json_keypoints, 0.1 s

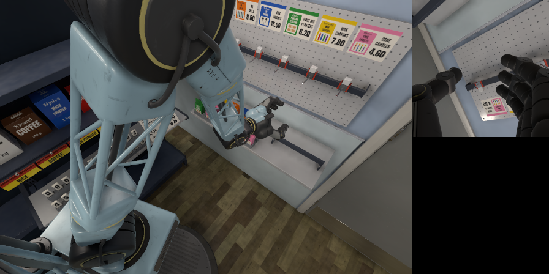R 637 -352 279, 78 -52 -35, 63 65 43, 62, tips 0 -44 176, 30 42 178, 0 42 178, -30 42 178. Base. Camera 43 -285 835, 57 24 -78, 35 -94 -4
{"arm": {"points": [543.6, -289.2, 321.0, 611.1, -378.4, 261.0, 662.9, -325.1, 296.8], "thumb": [0.0, -44.0, 176.0], "index": [30.3, 41.7, 177.9], "middle": [0.0, 41.8, 178.2], "ring": [-30.3, 41.9, 177.9]}, "base": [0.0, 0.0, 0.000]}

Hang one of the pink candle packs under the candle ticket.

{"arm": {"points": [539.4, -271.8, 282.3, 616.1, -353.2, 222.3, 659.0, -314.3, 281.2], "thumb": [0.0, -44.3, 176.1], "index": [30.3, 42.0, 177.9], "middle": [0.0, 41.5, 178.2], "ring": [-30.3, 41.5, 177.9]}}
